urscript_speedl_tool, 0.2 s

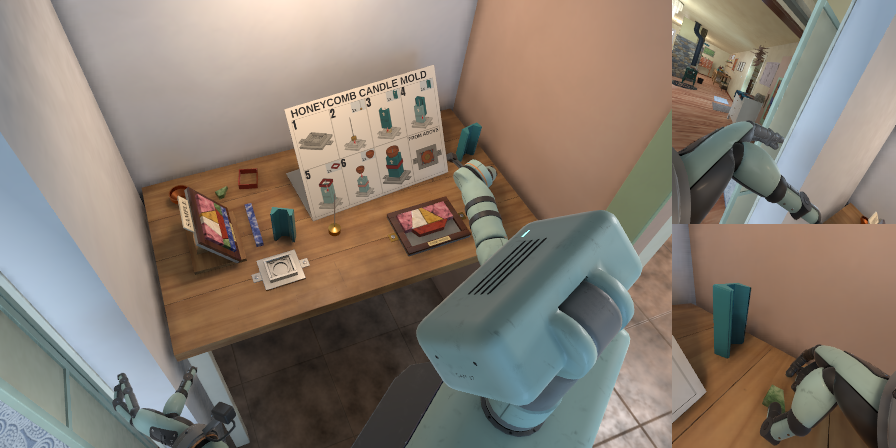R 383 1054 968, -16 89 44, 91 -4 41, 25, tips 13 14 90, 13 65 91, 5 36 62. L -265 749 293, -21 28 94, 98 12 19, 81, tips 13 10 103, 18 -89 104, 3 -89 105. Base. Camera 1077, 0 79 61, 100 0 0

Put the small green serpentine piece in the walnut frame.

speedl(in_tool([-0.008, -0.002, 0.069, 0.00, 0.00, 0.00]), a=5) # right
rq_move(185) # right
set_thumb([-0.001, 0.006, 0.001]) # right
set_index([0.002, -0.012, 0.001]) # right
set_middle([0.000, 0.000, 0.000]) # right
speedl(in_tool([0.000, 0.000, 0.003, 0.00, 0.00, 0.00]), a=5) # left
rq_move(0) # left
set_thumb([0.000, 0.000, 0.000]) # left
set_index([0.000, 0.000, 0.000]) # left
set_middle([0.000, 0.000, 0.000]) # left
set_base([0.000, 0.000, 0.00])
